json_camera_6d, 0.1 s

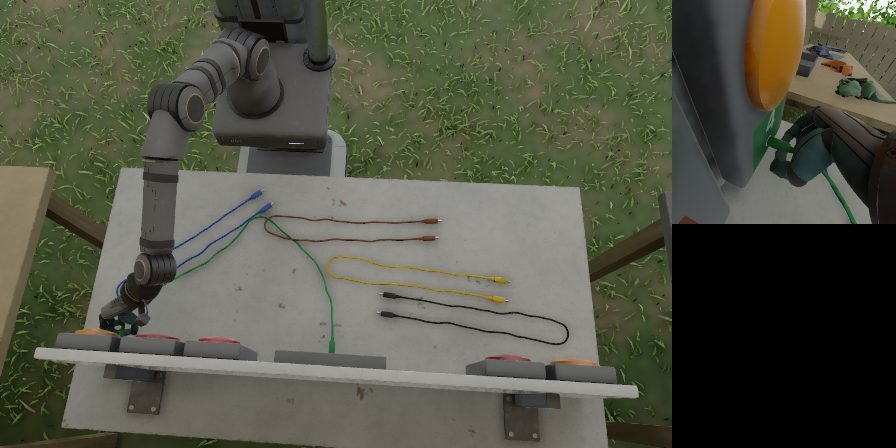R -457 238 1058, -1 81 59, -100 -6 6, 1, tips 14 29 89, 15 48 91, 5 37 53. Base. Camera 1120, -4 -34 -94
{"arm": {"position": [-0.457, 0.238, 1.058], "rotation": [-0.079, 0.591, -0.803, -0.997, -0.056, 0.057], "gripper": 0.001, "thumb": [0.014, 0.029, 0.089], "index": [0.015, 0.048, 0.091], "middle": [0.005, 0.037, 0.053]}, "base": [0.000, 0.000, 0.000]}

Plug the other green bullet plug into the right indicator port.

{"arm": {"position": [-0.458, 0.235, 1.059], "rotation": [-0.074, 0.591, -0.803, -0.997, -0.051, 0.054], "gripper": 0.000, "thumb": [0.019, 0.051, 0.076], "index": [0.021, 0.027, 0.075], "middle": [0.005, 0.037, 0.053]}, "base": [0.000, 0.000, 0.001]}
